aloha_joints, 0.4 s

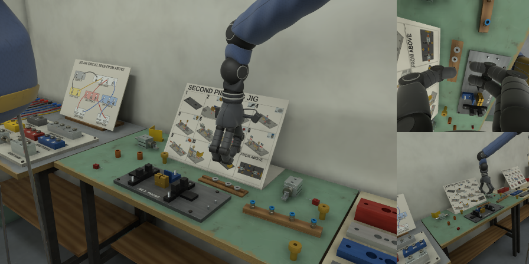R joints 91 67 -120 116 -63 -12 -30, 571 -455 116, -1 1 -100, -97 25 1, 24, tips 0 -24 158, 15 22 160, -15 22 159. Torso joints 882. Base. Camera -317 -604 521, 91 25 -34, 27 -96 2
[1.591, 1.165, -2.103, 2.016, -1.100, -0.201, -0.520, 0.16, 0.000, -0.024, 0.158, 0.015, 0.022, 0.160, -0.015, 0.022, 0.159, 0.882, 0.000, 0.000, 0.000]

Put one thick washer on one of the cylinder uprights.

[1.573, 1.161, -2.118, 1.964, -1.066, -0.200, -0.582, 0.16, 0.000, -0.024, 0.158, 0.015, 0.023, 0.160, -0.015, 0.023, 0.160, 0.885, 0.000, 0.000, 0.000]
